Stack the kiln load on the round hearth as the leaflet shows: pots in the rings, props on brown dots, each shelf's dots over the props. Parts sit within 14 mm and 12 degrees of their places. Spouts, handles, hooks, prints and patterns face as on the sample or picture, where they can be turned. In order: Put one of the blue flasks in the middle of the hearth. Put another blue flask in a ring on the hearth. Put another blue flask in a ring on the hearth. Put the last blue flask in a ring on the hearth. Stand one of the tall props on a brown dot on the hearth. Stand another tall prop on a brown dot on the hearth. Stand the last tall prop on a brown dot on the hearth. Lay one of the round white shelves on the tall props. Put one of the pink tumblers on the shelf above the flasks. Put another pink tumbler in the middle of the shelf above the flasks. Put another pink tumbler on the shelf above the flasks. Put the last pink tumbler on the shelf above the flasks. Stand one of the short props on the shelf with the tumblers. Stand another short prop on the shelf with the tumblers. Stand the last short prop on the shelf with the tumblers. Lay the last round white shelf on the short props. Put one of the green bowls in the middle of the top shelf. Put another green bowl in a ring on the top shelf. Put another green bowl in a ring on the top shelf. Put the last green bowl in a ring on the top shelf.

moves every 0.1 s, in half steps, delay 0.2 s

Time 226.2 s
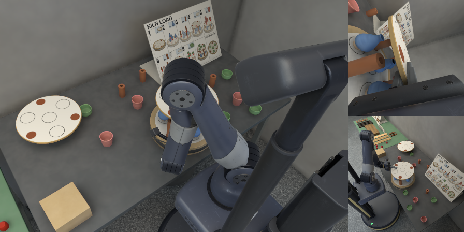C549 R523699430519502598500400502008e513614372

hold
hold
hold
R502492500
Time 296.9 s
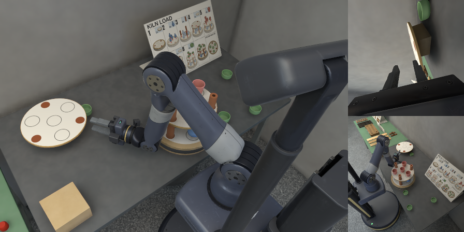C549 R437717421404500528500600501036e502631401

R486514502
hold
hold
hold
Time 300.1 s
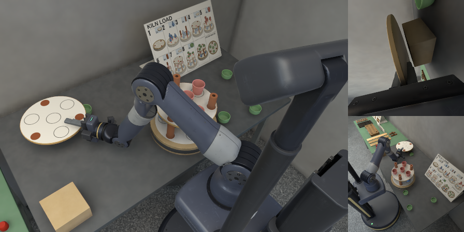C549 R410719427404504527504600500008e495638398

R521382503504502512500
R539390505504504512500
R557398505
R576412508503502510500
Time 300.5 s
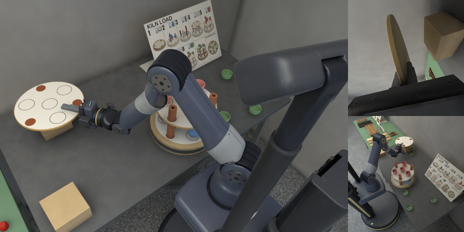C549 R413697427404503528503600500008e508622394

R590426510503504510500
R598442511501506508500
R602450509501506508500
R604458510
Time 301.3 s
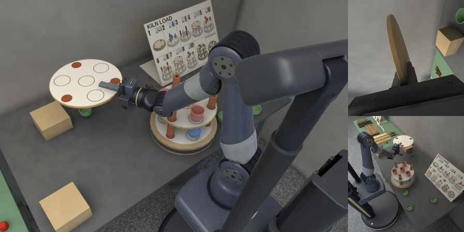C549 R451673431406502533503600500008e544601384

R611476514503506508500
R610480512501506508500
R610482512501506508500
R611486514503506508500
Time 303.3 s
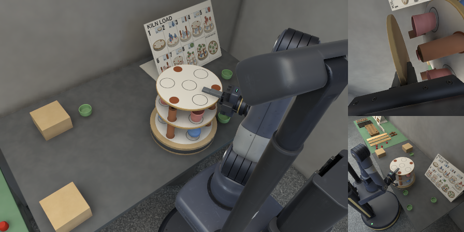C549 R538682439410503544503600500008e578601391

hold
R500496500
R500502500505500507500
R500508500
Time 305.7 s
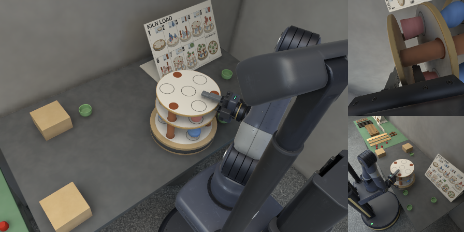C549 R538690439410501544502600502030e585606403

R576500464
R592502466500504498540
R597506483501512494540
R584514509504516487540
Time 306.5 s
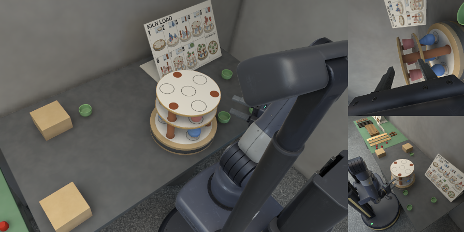C549 R567693435416508553512599504062e600607392

R521536564505512465500
R521534564507512463500
R521532566507512463500
R523530568505512465500
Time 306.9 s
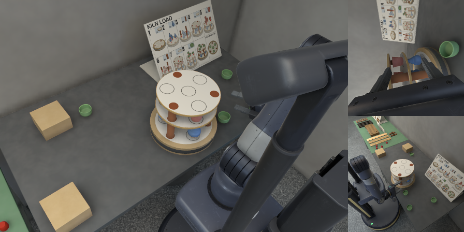C549 R574702451427528563541591508078e597607395

R527528567505512465500
R529526567505514463500
R532522570503516463500
R535518570503516465500
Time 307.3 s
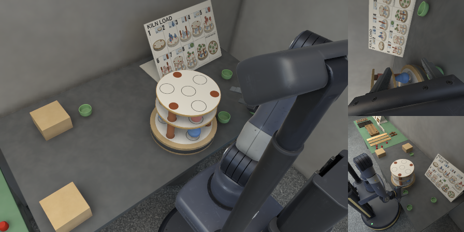C549 R580709465442542570564576507078e592606399

R537516570503516465500
R540514571501516466500
R541512569499518466500
R545508569498520466500
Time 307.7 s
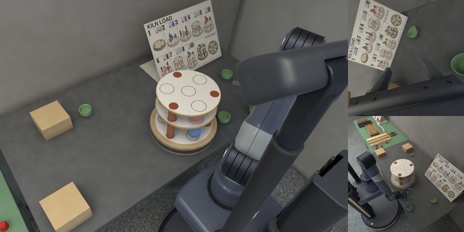C549 R587712481463553577583556500078e588607403

R547506566496520466500
R549506564494522469500
R548506560492524471500
R546504556490524473500
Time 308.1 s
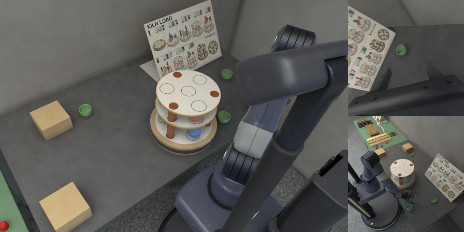C549 R596714495486560579592537489078e584608407

R543506551487524476500
R538504539485524480500
R525502525488518485500
R512502515491510493500
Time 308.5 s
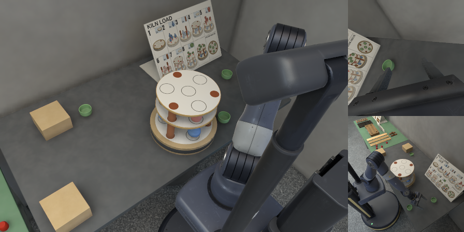C549 R607716508515567573594514468078e581611414

R508504511492508497500
R510502513492508497500
R510502513489508495500
R510508517483512494500
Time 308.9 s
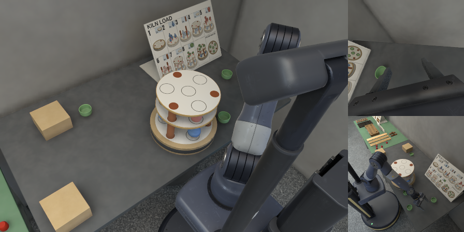C549 R610717512525571566591506458078e580613418

R509514519475518495500
R499518520470520500500
R486522518468518504500
R474522514467514508500
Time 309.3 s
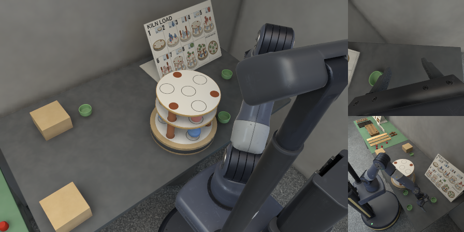C549 R612719516534579551586497449078e578616423

R463522511467510512500
R453520512468506516500
R445518513468502520500
R439514512471498524500
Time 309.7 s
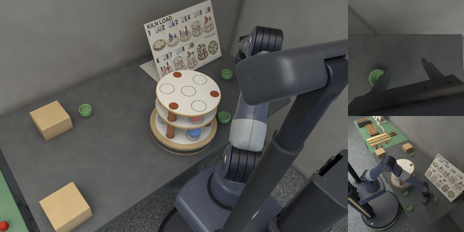C549 R606723519532590529581490443078e576624432

R437512514473496526500
R437510525477492527500
R439508538483490526500
R457512538490492519500
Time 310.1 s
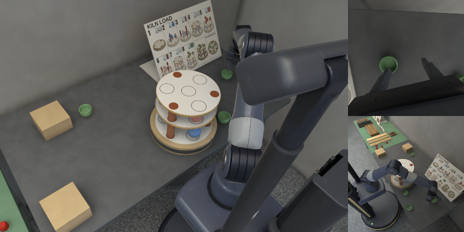C549 R592727523513599506584492446078e574634441

R480516531497496510500
R496510517
hold
hold
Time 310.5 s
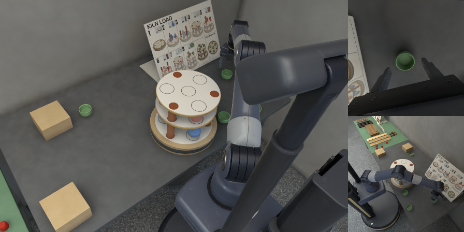C549 R584730530501600500587500451078e574648449

R500498498
hold
hold
R498498498
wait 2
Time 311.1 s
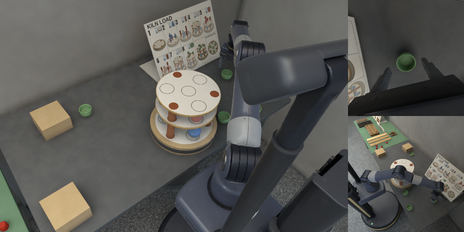C549 R584730531501600500587500451078e574649450

hold
R501520496
R501542496500500500489
R499544496
R500530498
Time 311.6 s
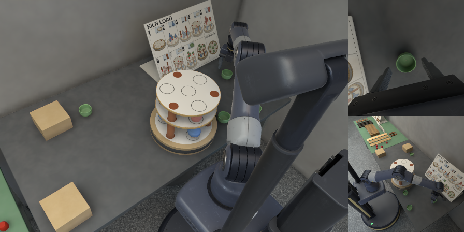C549 R584734530501600500587500451077e574649450

R500514498
hold
hold
R500498498500500500482
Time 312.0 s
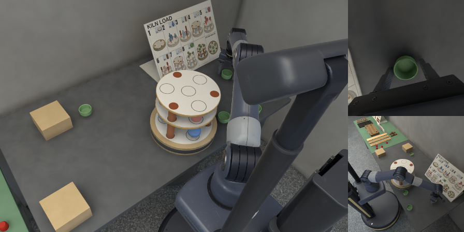C549 R584740530501600500587500451067e574652451

hold
hold
hold
hold
hold
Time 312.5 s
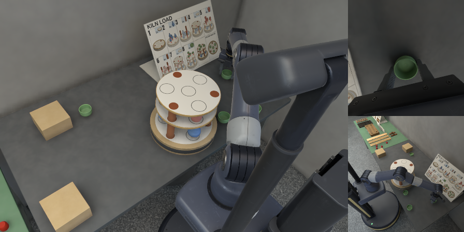C549 R584740530501600500587500451052e574652451

R500490498500500500495
R500476498
R495452491
R484428474
R474412459
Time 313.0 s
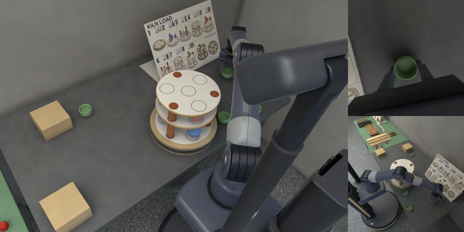C549 R583736530501600500587500451052e574651451

R465412446
R459416437
R457418433
R454420429
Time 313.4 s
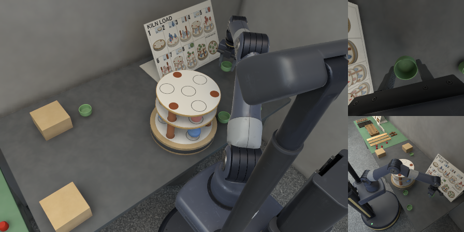C549 R577718521501600501587500451052e571636442

R454424427
R454424425
R452428428
R450432426
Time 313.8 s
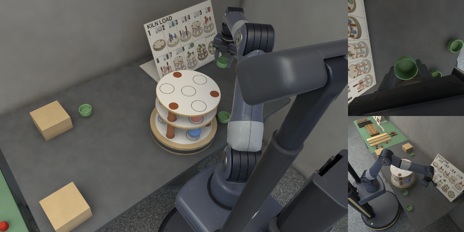C549 R567701505501600501587500451052e566618427

R451434422
R449436422
R447438420
R447440418
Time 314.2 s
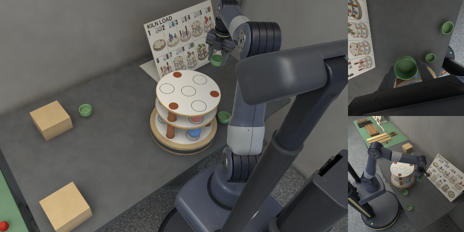C549 R556687489501600501587500451052e562607410

R447444416
R445450417
R442454413
R442466413
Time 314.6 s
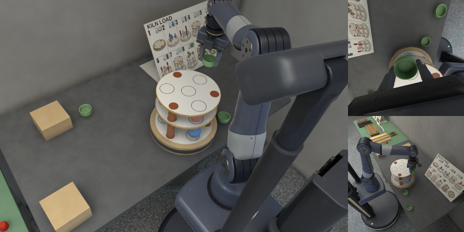C549 R544674471501600501587500451052e561600392

R442482409
R447510418
R457542437
R473554461
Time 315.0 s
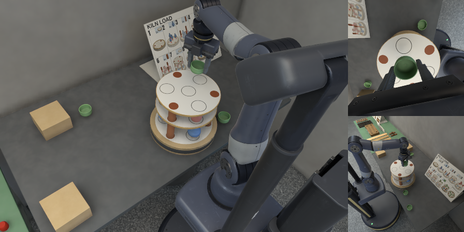C549 R531669451501600501587500451052e562597376

R488546483
R497528494500500502500
R500510500
hold
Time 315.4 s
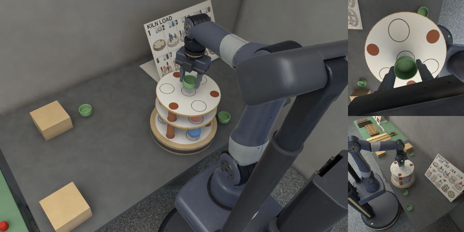C549 R526679444500600500587500451052e563597372

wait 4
R502500502
hold
hold
R500500500
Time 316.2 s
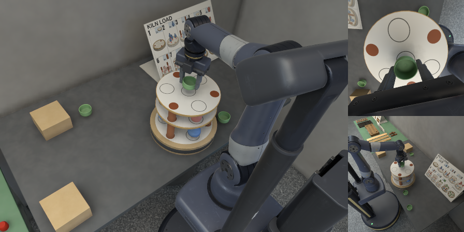C549 R526680444500600500587500451052e563597372

hold
R500502500
R502508500
R502516500
R500520500
R500520500
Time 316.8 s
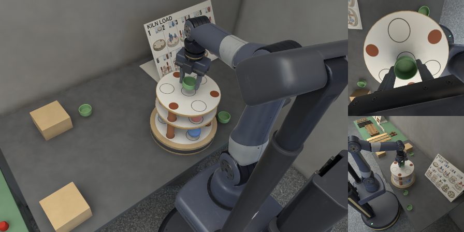C549 R526681445500600500587500451052e563597373

R502516500
R502508500500500500520
R500502500
R500502500
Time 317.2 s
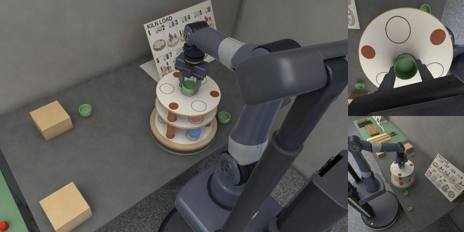C549 R526685445500600500587500451052e562597374

hold
R500496500
R500480500
R498462500500500500506
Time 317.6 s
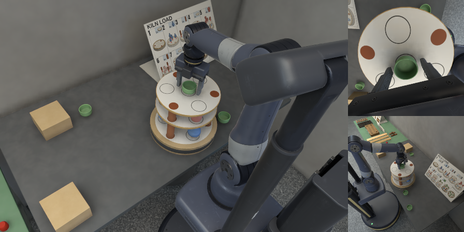C549 R526685445500600500587500451072e562597374

R482440502
R458430506
R431456509
R407488512
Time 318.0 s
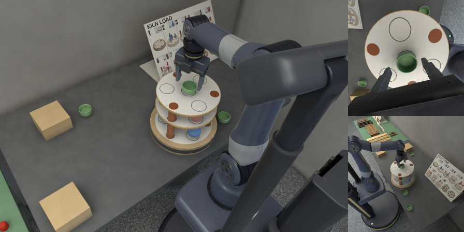C549 R524677445500600501587500451078e563597373

R395512514
R395526514
R399534513
R401540513
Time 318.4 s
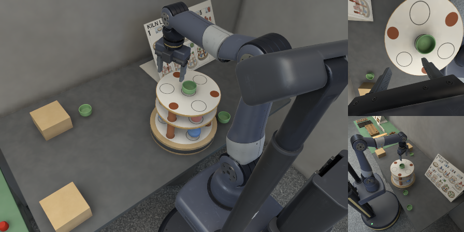C549 R509672447500600500587500451078e555598381

R403544513
R405546513
R405550513
R407552512
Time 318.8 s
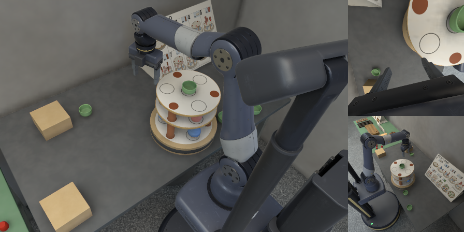C549 R484681450501600500587500451078e541603392

R411552510
R413554510
R413556512
R415558511
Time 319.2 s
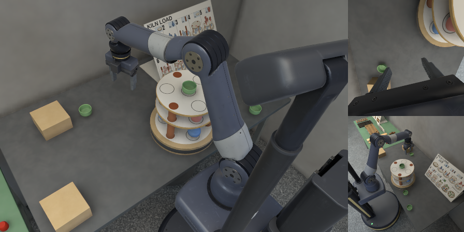C549 R463692453501600500587500451078e525613401

R417560511
R419562511
R421566511
R425570510
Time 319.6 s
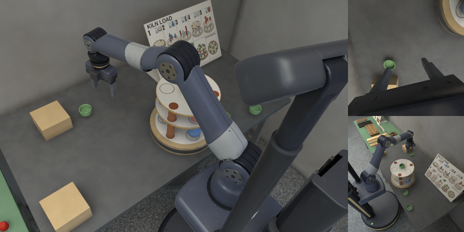C549 R445703455501600500587499451078e509628407

R431574509
R444572507
R464558505
R484538502
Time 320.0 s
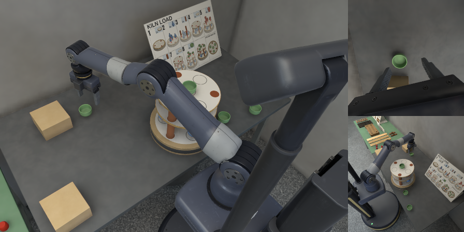C549 R427719457501600500587500451078e496649412

R496516503
hold
hold
hold
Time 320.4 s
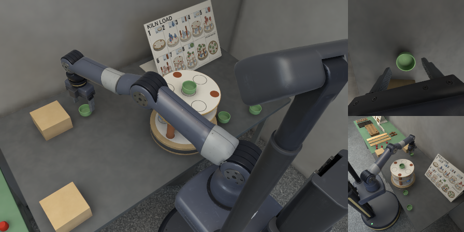C549 R420730458500600500587500451078e491661414

hold
hold
R504496499
hold
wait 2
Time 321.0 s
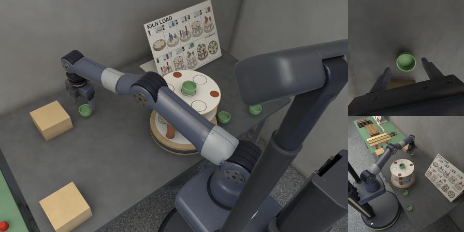C549 R420730459500600500587500451078e491660414

R504520497
R504542497500500500489
R502544500
R502530500
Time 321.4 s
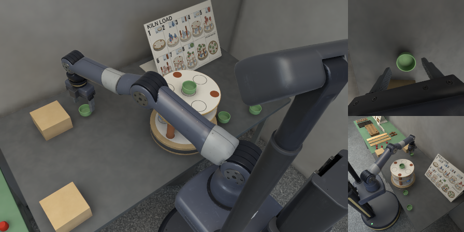C549 R421732458500600500587500451078e491660414

R502516500
hold
hold
R502496500500500500482
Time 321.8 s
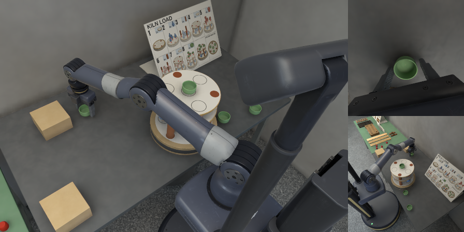C549 R421739458500600500587500451067e491663414

hold
hold
hold
R504496499
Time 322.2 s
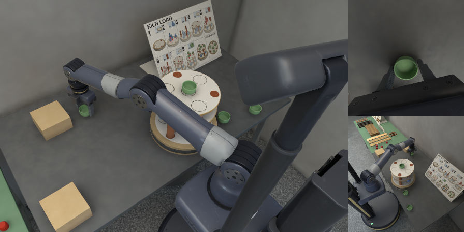C549 R420739458500600500587500451053e491664414

R504486499500500502495
R504470499500498502500
R516446498500492500500
R532428496500486500500
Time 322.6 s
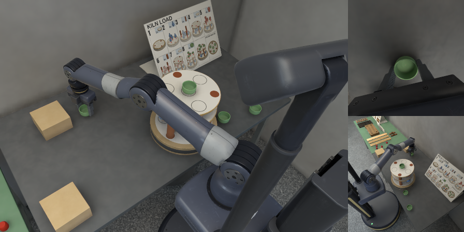C549 R421738458500600500587500451052e491662414

R550418493500476500500
R561420490500468500500
R569424489500464500500
R575426490500464498500
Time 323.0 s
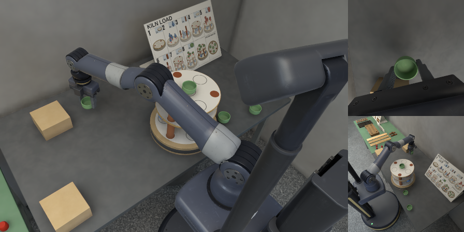C549 R427725458499600501592501461052e496648412

R579428489500466498500
R581430489500466498500
R583434489500464500500
R583436489498464500500
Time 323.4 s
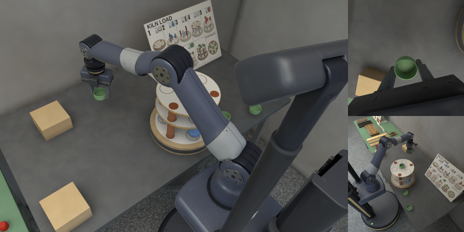C549 R442709455500600501599501487052e509628407

R587438488500466498500
R587440486500466498500
R589442486500464500500
R589444488500464500500
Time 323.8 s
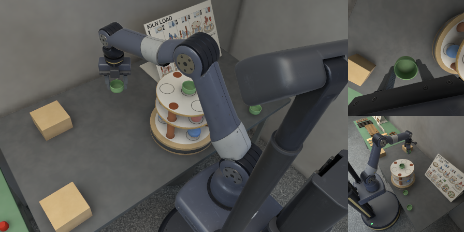C549 R461695453499600501599500514052e524614401

R589448488500466498500
R591452488500466498500
R593458488500464498500
R593464488500464500500
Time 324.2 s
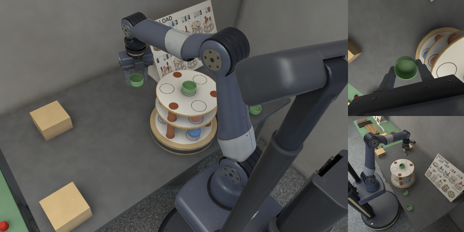C549 R480683450499600501592500540052e539604393

R585482489500470500500
R573500488500476498500
R546514494500484498500
R522518497
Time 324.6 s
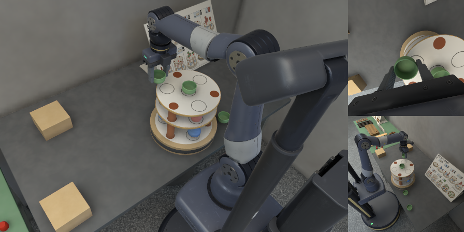C549 R500676447499600501578500562052e552599383

R506514499
hold
hold
hold
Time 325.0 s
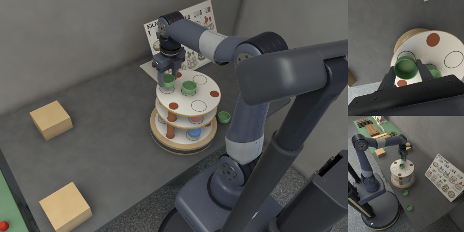C549 R506679446500600501574500568052e555598381

hold
hold
R500500500
hold
R500500500
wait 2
R502508500
R502518500
R500520500
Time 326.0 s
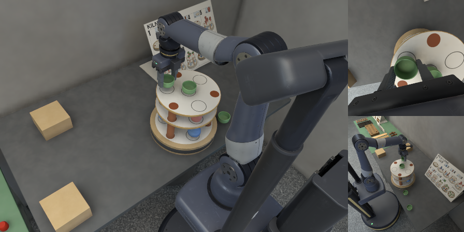C549 R506680446500600501574500567052e555598381

R500520500
R502514500
R502508500500500500519
hold
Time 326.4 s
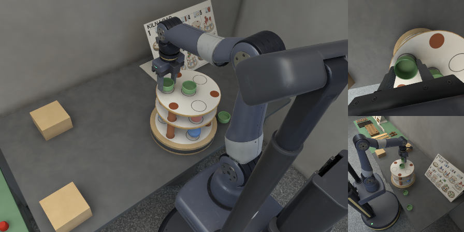C549 R506684446500600500574500567052e554599382

hold
hold
hold
hold
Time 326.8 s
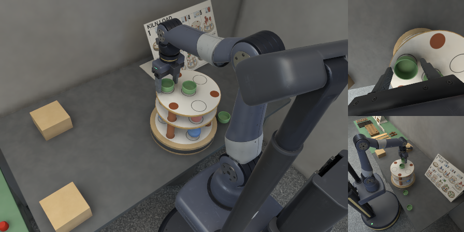C549 R506685446500600500574500567071e554599383

R500498500
R500482500
R506462501500498500506
R527440505500492500500
R552428509500486500500
R577436514500478500500
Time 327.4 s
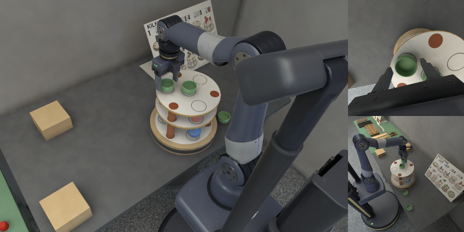C549 R506681446500600500573500568075e555598382

R593454516500470500500
R603470517500466500500
R607482518500466500500
R608494520500466500500
